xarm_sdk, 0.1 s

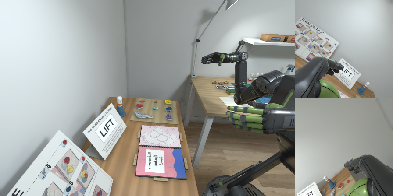R 209 -499 1173, 83 51 -24, 54 -84 8, 96, tips 15 -12 123, 21 106 124, 4 106 125, -13 107 122, -28 104 102. L 410 18 1188, 33 -90 -28, -94 -32 -8, 96, tips 15 12 123, 21 -106 124, 4 -106 125, -13 -107 122, -28 -104 102. Base. Camera 794 354 1454, -17 -84 -52, -98 18 3
right.set_servo_cartesian([208.8, -498.6, 1173.0, 162.0, -75.3, 49.9])
right.set_gripper_position(850)
right.move_thumb(14.9, -12.0, 123.1)
right.move_index(21.1, 105.6, 124.3)
right.move_middle(3.9, 106.3, 125.3)
right.move_ring(-12.6, 106.7, 121.6)
right.move_little(-28.2, 104.3, 102.2)
left.set_servo_cartesian([409.6, 18.0, 1187.9, -164.2, -72.9, -86.5])
left.set_gripper_position(850)
left.move_thumb(15.0, 12.0, 123.1)
left.move_index(21.1, -105.6, 124.2)
left.move_middle(4.0, -106.2, 125.3)
left.move_ring(-12.6, -106.9, 121.5)
left.move_little(-28.2, -104.4, 102.2)
base.move(0.0, 0.0, 0.0)

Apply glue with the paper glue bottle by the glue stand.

right.set_servo_cartesian([211.6, -499.8, 1171.8, 162.4, -75.3, 49.6])
left.set_servo_cartesian([412.5, 16.7, 1187.0, -164.4, -72.9, -86.3])
base.move(22.9, -24.0, -0.5)
